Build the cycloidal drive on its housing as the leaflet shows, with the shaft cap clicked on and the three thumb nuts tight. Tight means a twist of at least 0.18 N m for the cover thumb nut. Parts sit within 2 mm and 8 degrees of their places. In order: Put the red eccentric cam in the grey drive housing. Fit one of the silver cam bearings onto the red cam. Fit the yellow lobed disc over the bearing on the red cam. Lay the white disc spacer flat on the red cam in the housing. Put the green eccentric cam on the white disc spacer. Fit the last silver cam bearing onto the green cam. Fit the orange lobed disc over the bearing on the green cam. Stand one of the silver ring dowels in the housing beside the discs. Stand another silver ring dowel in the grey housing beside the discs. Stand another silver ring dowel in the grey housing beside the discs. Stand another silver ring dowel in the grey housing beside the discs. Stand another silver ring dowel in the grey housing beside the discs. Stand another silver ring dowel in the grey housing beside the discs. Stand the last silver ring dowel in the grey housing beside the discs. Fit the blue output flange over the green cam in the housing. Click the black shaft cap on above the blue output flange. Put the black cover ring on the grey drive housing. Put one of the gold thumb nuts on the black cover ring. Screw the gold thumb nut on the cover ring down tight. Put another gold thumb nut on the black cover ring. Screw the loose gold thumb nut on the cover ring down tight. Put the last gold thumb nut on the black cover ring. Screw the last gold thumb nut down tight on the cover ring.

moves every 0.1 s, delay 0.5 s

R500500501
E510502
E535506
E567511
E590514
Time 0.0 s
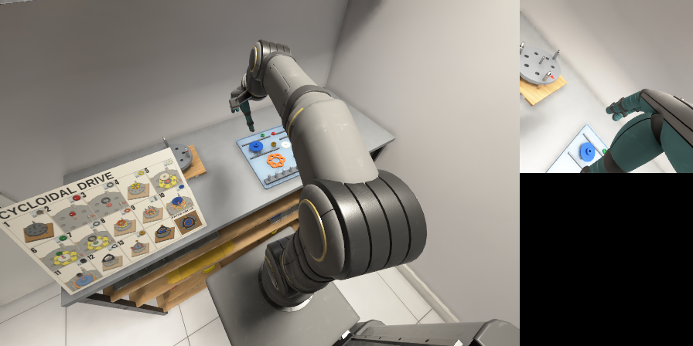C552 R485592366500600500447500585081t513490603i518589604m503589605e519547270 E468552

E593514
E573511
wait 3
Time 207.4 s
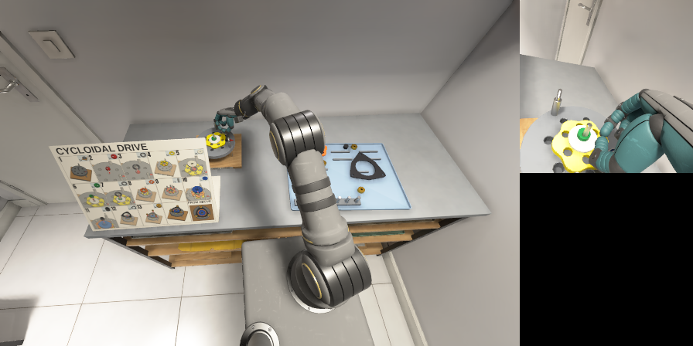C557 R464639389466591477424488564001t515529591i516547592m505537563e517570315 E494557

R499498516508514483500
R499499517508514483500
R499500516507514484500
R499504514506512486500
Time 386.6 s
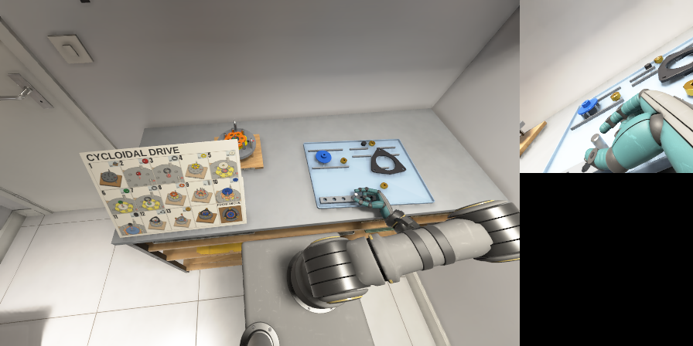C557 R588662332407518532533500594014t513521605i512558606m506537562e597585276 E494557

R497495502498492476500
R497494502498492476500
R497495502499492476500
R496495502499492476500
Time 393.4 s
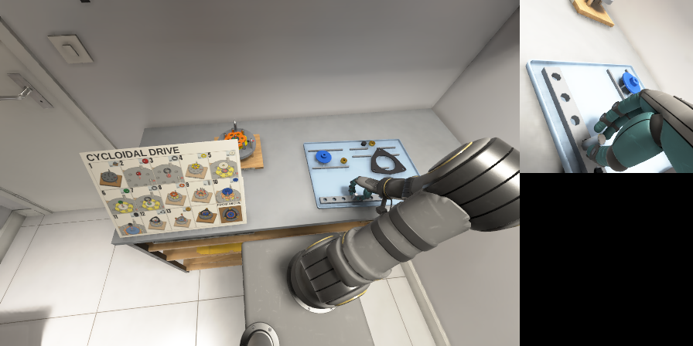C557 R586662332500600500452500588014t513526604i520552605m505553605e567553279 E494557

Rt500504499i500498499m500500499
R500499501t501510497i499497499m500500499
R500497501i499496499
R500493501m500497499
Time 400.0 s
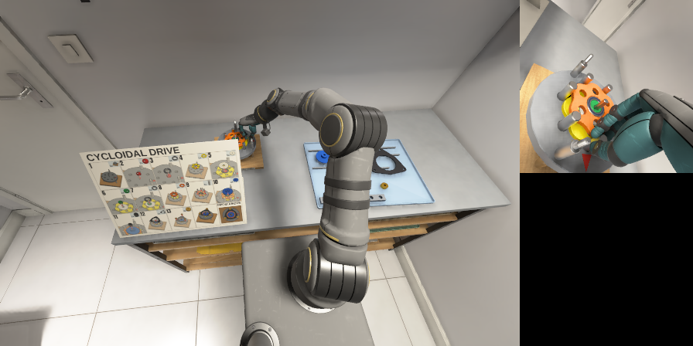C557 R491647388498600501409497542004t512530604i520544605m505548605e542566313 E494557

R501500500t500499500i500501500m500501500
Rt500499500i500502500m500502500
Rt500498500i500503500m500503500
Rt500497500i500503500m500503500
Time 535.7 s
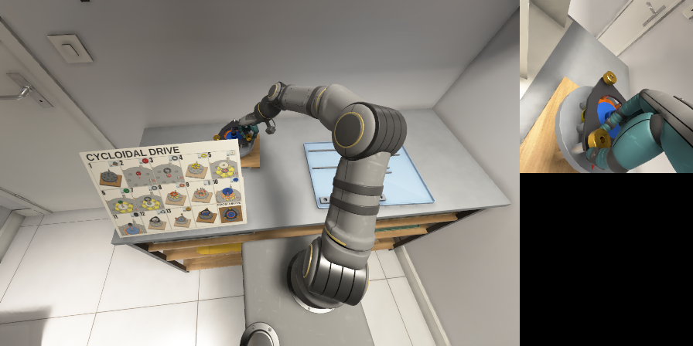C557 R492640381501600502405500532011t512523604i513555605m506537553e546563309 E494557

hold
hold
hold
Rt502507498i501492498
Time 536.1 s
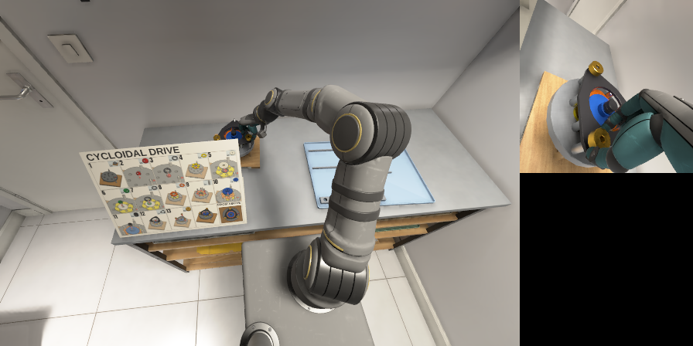C557 R492640381501600502417500555011t512523604i513555605m506537553e543558305 E494557

Rt500501500i500499500
Rt500499500i500501500
Rt500498500i500501500
Rt500498500i500502500
Rt500497500i500502500
Rt500492500i500509500m500499503
Ri500507500m500500505
hold
Rm500500505
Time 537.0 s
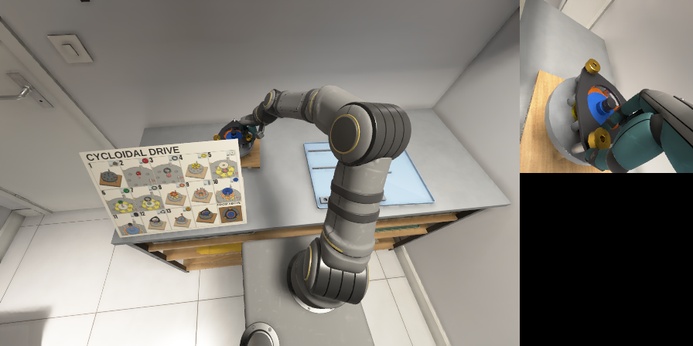C557 R492640381501600502419500558014t512521604i513558605m506537553e542557304 E494557

Rm499500504
Rm499499504
R503499499
R506499497499500501500m500500501
R508499495498500501500
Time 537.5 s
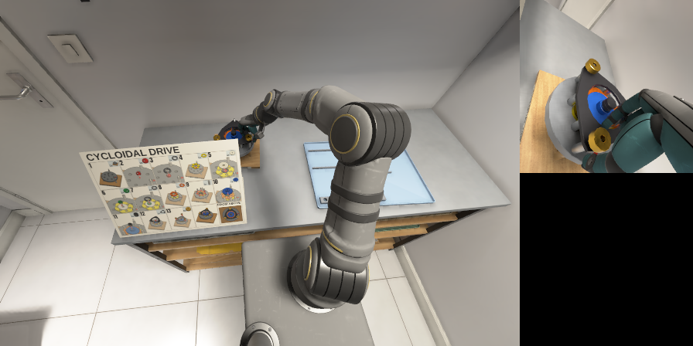C557 R492640381501600502419500558025t512514604i513565605m506537557e542557304 E494557

R508499495
R509499498
R511499501
R515499503
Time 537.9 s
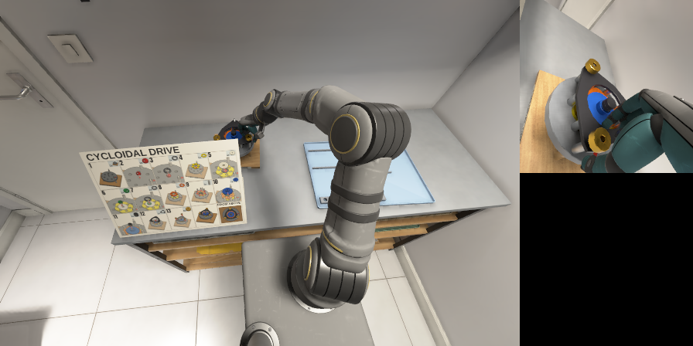C557 R492640381501600502419500558025t512513604i513565605m505536562e542557303 E494557

R517499502
R518500500i500493499
R516500496i500491499
R513500492i501490499
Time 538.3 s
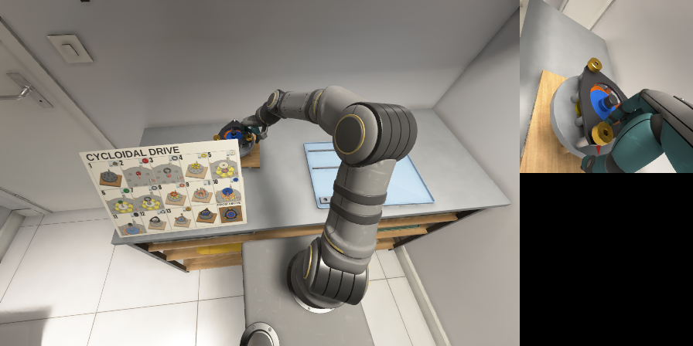C557 R494640379501600500419500558027t512513604i513567606m505537562e543557302 E494557

R508500489i502491500
R503500487i502493500
R499500487
R494499489i501499500
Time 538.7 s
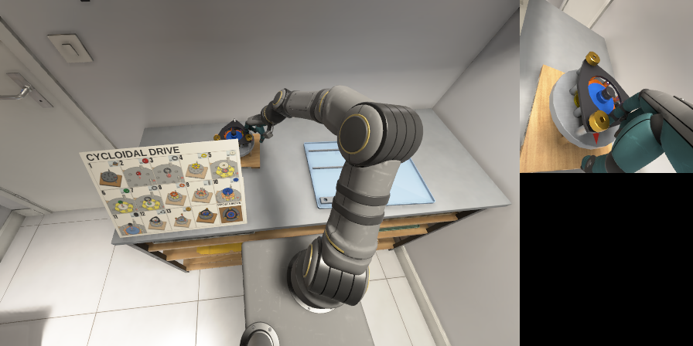C557 R498640380501600500419500558029t512513604i512572605m505537562e545557302 E494557

R491500490i500501500
R488500493i500503501
R486500496i500504501
R486500500i500505501
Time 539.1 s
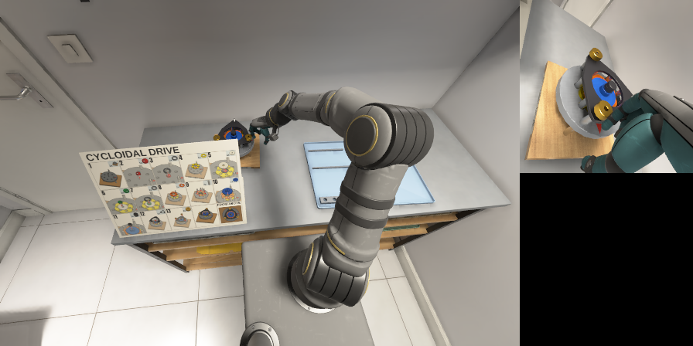C557 R501640377501600500419500559024t512513604i513562605m505537562e546555300 E494557

R486500504i499506500
R489500508i499507500
R493500512i498508500
R498500513
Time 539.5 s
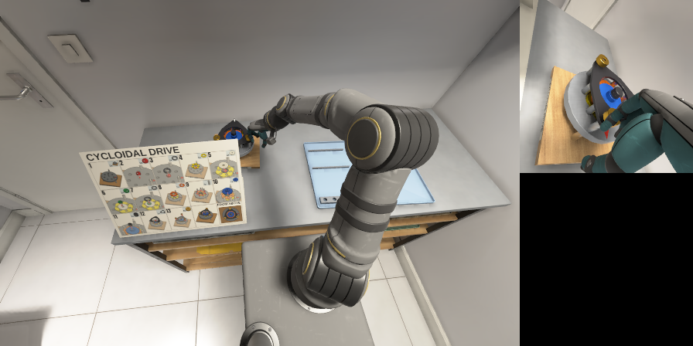C557 R499640374501600500419500558023t512513604i513560605m505537562e546554298 E494557

R502500514
R508500514
R512500512
R515499509i499498500
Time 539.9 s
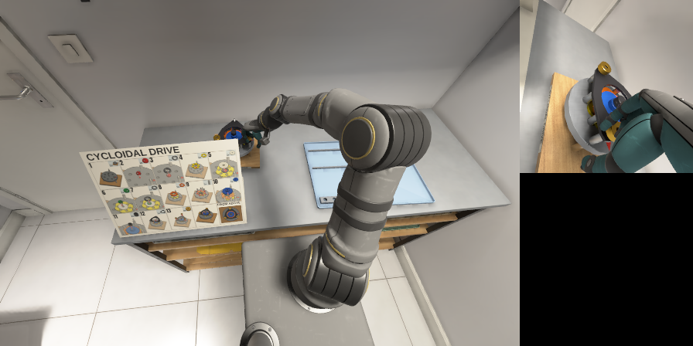C557 R495640374501600500419500558024t512513604i514563605m505537562e544554299 E494557

R516499505i499496500
R517499501i499493500
R516500497i500492500
R513500492i501491500
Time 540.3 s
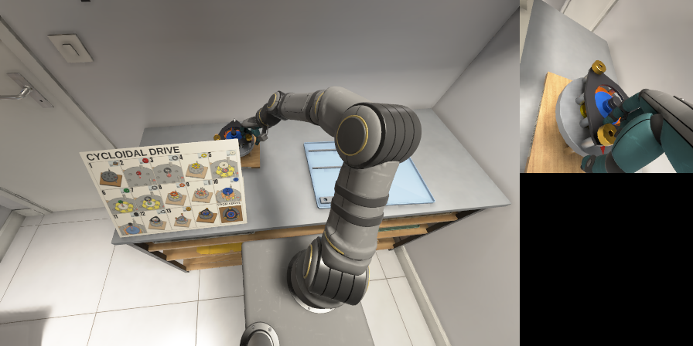C557 R494640378501600500419501558028t512513604i513570605m505537562e544556302 E494557

R509500489i502492500
R503500488
R499500487
R494500489
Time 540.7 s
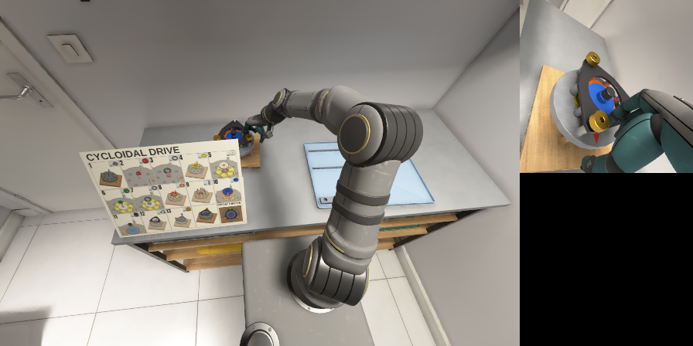C557 R498640380501600500419500558029t512513604i511573605m505537562e545557302 E494557

R491500490
R488500493i501502500
R485500496
R485500500i500505500
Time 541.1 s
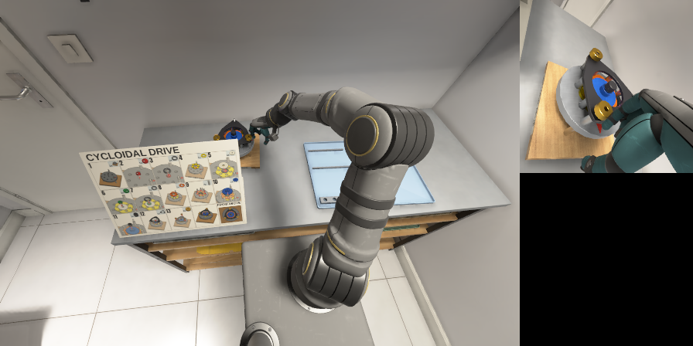C557 R502640377501600500419500559025t512513604i512563605m505537562e547555300 E494557

R486500505i500506500
R489500508i499507500
R493500511i499506500
R498500512
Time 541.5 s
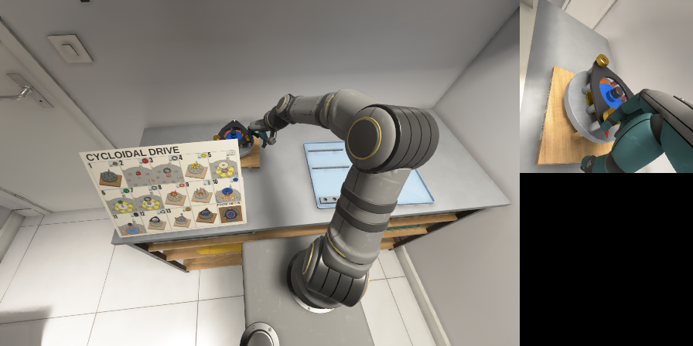C557 R499640374501600500419500558023t512513604i513560605m505537562e546554298 E494557

R502500514i499505501
R508500513
R512499512i498501500
R512500508i499498500
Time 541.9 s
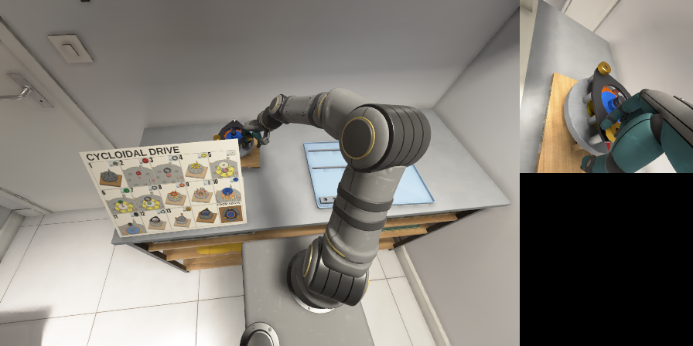C557 R494640374501600500419500558025t512513604i514564605m505537562e544554299 E494557

Ri499495500
Ri500493500
Ri500492500
R502499500i500491500
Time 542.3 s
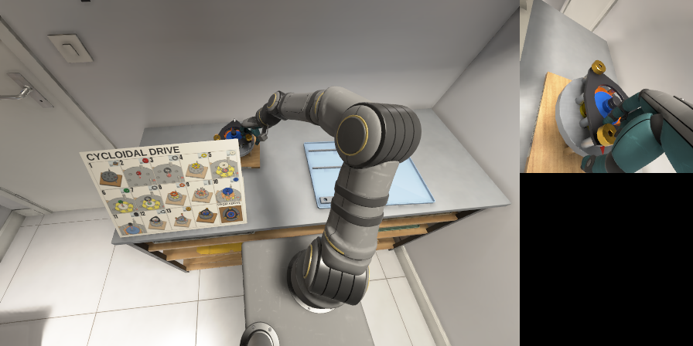C557 R494640378501600500419500558028t512513604i513570606m505537562e544556302 E494557

Ri501491499
Ri501490499
Ri502490499
Ri502490499
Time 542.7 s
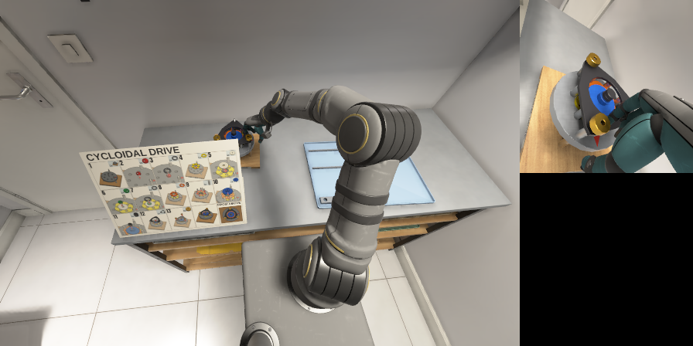C557 R497640380501600500419500558029t512513604i512572605m505537562e545557302 E494557

R502499499i502490499
R506499498i502489499
R511499497
R513499495i503489499
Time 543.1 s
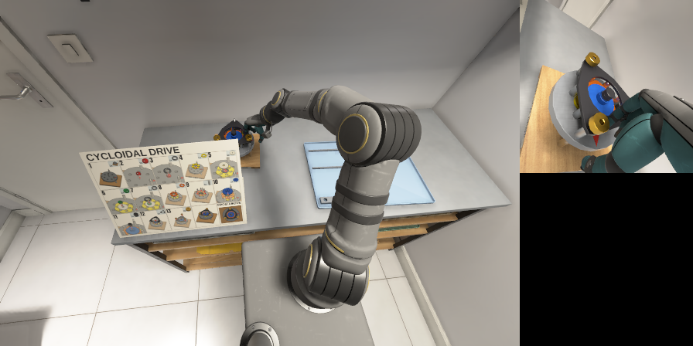C557 R495640380501600500418500558028t512513604i511569605m505537562e543556302 E494557

R512499492i503489499
R509499489
R505500487i501495500
R501500487i500500501
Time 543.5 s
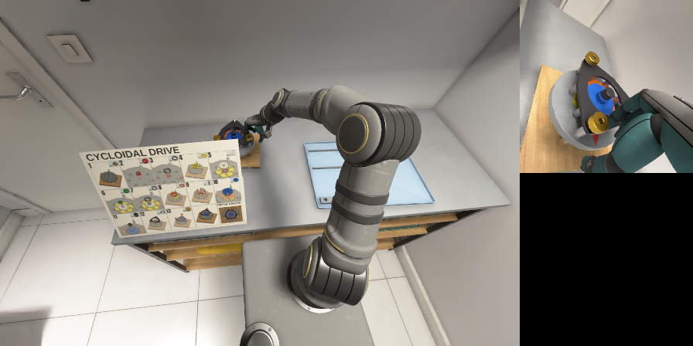C557 R495640380501600500419500558027t512513604i512568605m505537562e543556302 E494557

R497500488i499506501
R493500490i499508501
R489499492i499507500
R486499495
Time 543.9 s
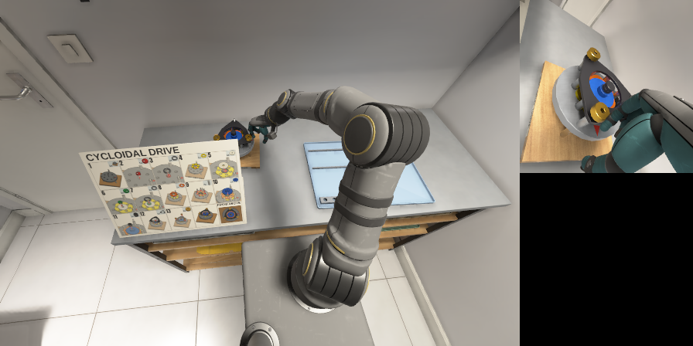C557 R501640379501600500419500559022t512513604i514558604m505537562e546556301 E494557

R485500499i499506500
R486500503i499507500
R487501507i499509501
R491500510i499509501
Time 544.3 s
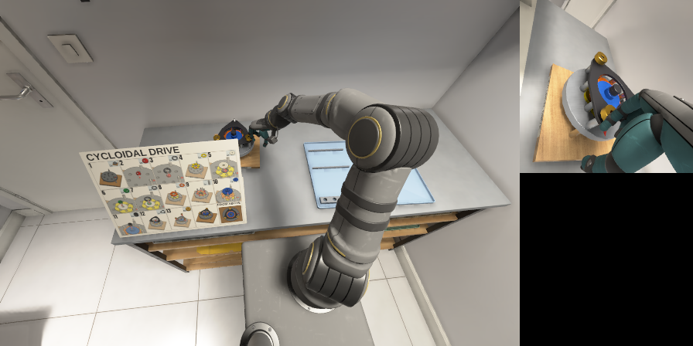C557 R501640375501600500419500559023t512513604i514561605m505537562e546554298 E494557

R495500513i498509500
R501500514i498507500
R505500514
R510500512i499501500
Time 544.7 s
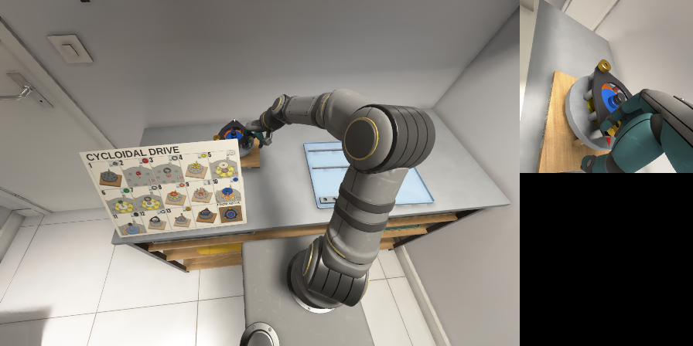C557 R496640374501600500419500558023t512513604i513561605m505537562e544554298 E494557

R512500509i500498500
R514500506i500496500
R515499502i500494500
R515499498i501493500
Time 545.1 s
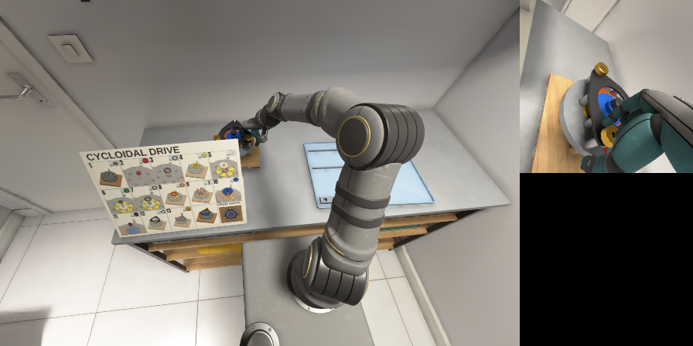C557 R494640377501600500419501558028t512513604i513570605m505537562e544555301 E494557

R513499494i501491500
R510500491i501490500
R506500488i502490500
R501500487i502492499
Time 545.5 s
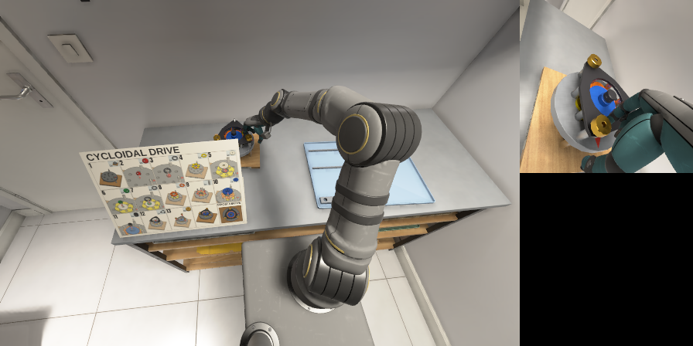C557 R497640380501600500419500558030t512513604i512573605m505537562e545557302 E494557

R496500487
R492500489i501498500
R489499491i500503501
R486499495i500504501
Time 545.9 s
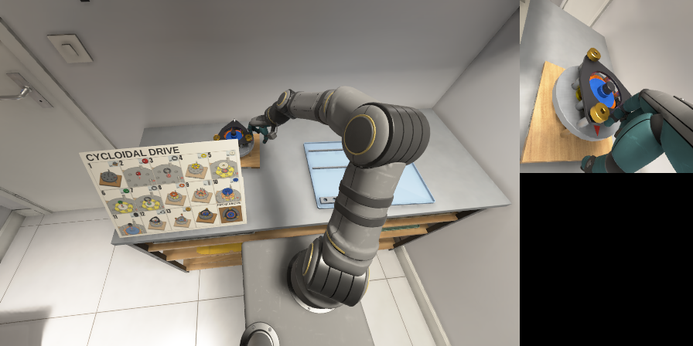C557 R499640378501600500419500558028t512513604i511569605m505537562e545555300 E494557

R485499498i500505500
R486500503i499506500
R488500506i499507500
R492501510i499507501
